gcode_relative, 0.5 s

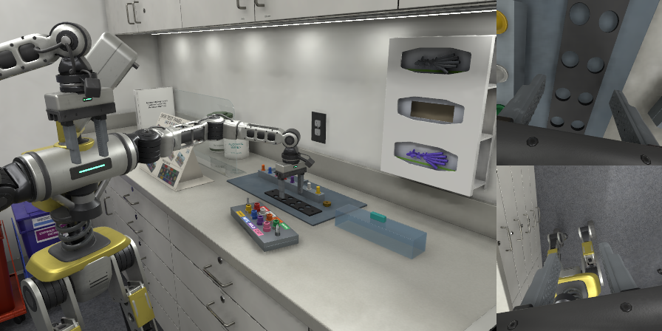R 369 -135 406, 0 0 -100, 0 -100 0, 47. L 310 655 49, 0 0 -100, -30 -95 0, 75. Base. Camera 1080 -510 610, -61 73 -31, 77 63 -4

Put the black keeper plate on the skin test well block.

T2 G91 G1 X0.0 Y0.2 Z-25.2
